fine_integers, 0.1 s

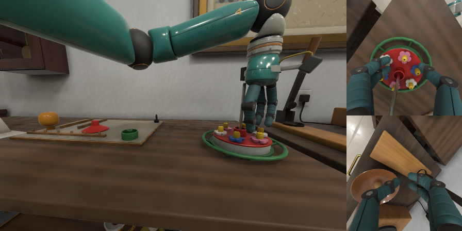R 694 -243 160, 25 31 -92, 37 85 39, 15, tips 0 -17 145, 12 16 147, -12 16 147. L 509 16 81, 3 -4 -100, -93 38 -4, 59, tips 0 39 146, 12 -37 147, -12 -37 147. Base. Head 31 10. Camera 172 48 145, 84 51 -17, 52 -85 0
69388,-24312,15960,6190,28390,5389,1543,0,-1687,14548,1151,1564,14713,-1152,1569,14691,50899,1627,8102,-17492,26050,-726,5854,0,3876,14619,1152,-3691,14707,-1151,-3684,14681,0,0,0,5464,1719

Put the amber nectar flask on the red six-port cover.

69386,-24315,15960,6192,28390,5390,1527,0,-1672,14547,1152,1574,14708,-1152,1579,14687,50891,1625,8093,-17490,26052,-726,6810,0,4271,14600,1151,-4225,14607,-1152,-4216,14663,17,0,0,5443,1719
